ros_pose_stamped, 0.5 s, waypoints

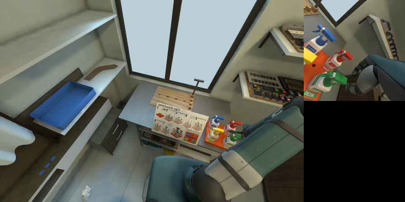R 434 -395 246, -7 -29 -95, 89 -45 7, 19, tips 15 23 124, 15 71 125, 6 43 74. Base. Camera 14 187 1028, 60 11 -79, 19 -98 0
pose: {position: {x: 0.4337, y: -0.3954, z: 0.2458}, orientation: {x: 0.845, y: 0.512, z: -0.108, w: 0.105}}
gripper: {position: 0.0193}
thumb: {thumb_x: 0.0150, thumb_y: 0.0230, thumb_z: 0.1242}
index: {index_x: 0.0155, index_y: 0.0712, index_z: 0.1254}
middle: {middle_x: 0.0064, middle_y: 0.0434, middle_z: 0.0739}
base: {forward: 0.0000, left: 0.0000, turn_left: 0.000}

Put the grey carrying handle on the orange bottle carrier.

pose: {position: {x: 0.4262, y: -0.4032, z: 0.2558}, orientation: {x: 0.938, y: 0.347, z: 0.000, w: -0.001}}
gripper: {position: 0.0197}
thumb: {thumb_x: 0.0145, thumb_y: 0.0230, thumb_z: 0.1244}
index: {index_x: 0.0154, index_y: 0.0711, index_z: 0.1254}
middle: {middle_x: 0.0063, middle_y: 0.0433, middle_z: 0.0740}
